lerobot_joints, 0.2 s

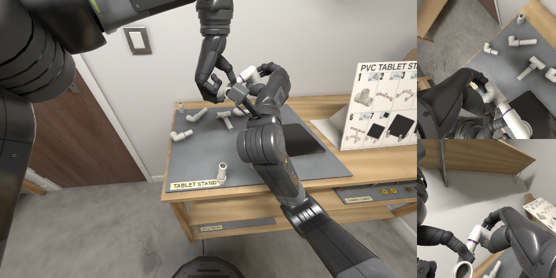R joints 54 11 -36 128 -40 -85 90, 562 -131 258, 97 20 -16, 26 -77 58, 22, tips 14 29 124, 24 65 125, 6 66 125, -10 41 57, -22 41 52. L joints 135 2 -103 56 128 -102 147, 528 -46 226, -1 -60 -80, 7 -80 60, 32, tips 17 -19 125, 24 -70 125, 6 -63 124, -10 -43 56, -22 -42 51. Torso joints 176. Base. Head 0 35. Camera 169 -1 409, 71 0 -71, 0 -100 0
{"right_j1.pos": 54.2, "right_j2.pos": 10.9, "right_j3.pos": -35.6, "right_j4.pos": 128.3, "right_j5.pos": -40.2, "right_j6.pos": -84.5, "right_j7.pos": 89.7, "right_grip.pos": 23, "right_thumb_x.pos": 13.9, "right_thumb_y.pos": 28.9, "right_thumb_z.pos": 124.0, "right_index_x.pos": 24.1, "right_index_y.pos": 65.2, "right_index_z.pos": 125.3, "right_middle_x.pos": 6.1, "right_middle_y.pos": 65.9, "right_middle_z.pos": 124.8, "right_ring_x.pos": -10.0, "right_ring_y.pos": 40.8, "right_ring_z.pos": 57.3, "right_little_x.pos": -21.5, "right_little_y.pos": 41.1, "right_little_z.pos": 51.7, "left_j1.pos": 135.0, "left_j2.pos": 1.9, "left_j3.pos": -103.1, "left_j4.pos": 56.1, "left_j5.pos": 127.6, "left_j6.pos": -102.1, "left_j7.pos": 146.9, "left_grip.pos": 33, "left_thumb_x.pos": 16.9, "left_thumb_y.pos": -19.3, "left_thumb_z.pos": 124.8, "left_index_x.pos": 24.2, "left_index_y.pos": -69.9, "left_index_z.pos": 125.2, "left_middle_x.pos": 5.9, "left_middle_y.pos": -62.8, "left_middle_z.pos": 123.7, "left_ring_x.pos": -10.3, "left_ring_y.pos": -43.4, "left_ring_z.pos": 56.3, "left_little_x.pos": -22.1, "left_little_y.pos": -42.2, "left_little_z.pos": 51.0, "t1.pos": 176.1, "forward.pos": 0.0, "left.pos": 0.0, "turn_left.pos": 0.0, "pan.pos": 0.0, "tilt.pos": 34.9}

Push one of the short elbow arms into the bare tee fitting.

{"right_j1.pos": 55.2, "right_j2.pos": 12.3, "right_j3.pos": -36.3, "right_j4.pos": 128.4, "right_j5.pos": -39.3, "right_j6.pos": -85.4, "right_j7.pos": 90.7, "right_grip.pos": 7, "right_thumb_x.pos": 16.0, "right_thumb_y.pos": 45.2, "right_thumb_z.pos": 119.4, "right_index_x.pos": 22.0, "right_index_y.pos": 55.2, "right_index_z.pos": 122.3, "right_middle_x.pos": 5.6, "right_middle_y.pos": 58.4, "right_middle_z.pos": 122.1, "right_ring_x.pos": -10.5, "right_ring_y.pos": 41.3, "right_ring_z.pos": 56.9, "right_little_x.pos": -21.2, "right_little_y.pos": 41.0, "right_little_z.pos": 51.6, "left_j1.pos": 135.1, "left_j2.pos": 2.3, "left_j3.pos": -103.2, "left_j4.pos": 56.9, "left_j5.pos": 127.5, "left_j6.pos": -102.0, "left_j7.pos": 147.1, "left_grip.pos": 18, "left_thumb_x.pos": 17.7, "left_thumb_y.pos": -28.0, "left_thumb_z.pos": 123.6, "left_index_x.pos": 22.9, "left_index_y.pos": -62.2, "left_index_z.pos": 123.8, "left_middle_x.pos": 5.9, "left_middle_y.pos": -63.3, "left_middle_z.pos": 123.7, "left_ring_x.pos": -10.4, "left_ring_y.pos": -43.6, "left_ring_z.pos": 56.1, "left_little_x.pos": -21.3, "left_little_y.pos": -41.5, "left_little_z.pos": 51.7, "t1.pos": 175.8, "forward.pos": 0.0, "left.pos": 0.0, "turn_left.pos": 0.0, "pan.pos": -0.1, "tilt.pos": 35.0}
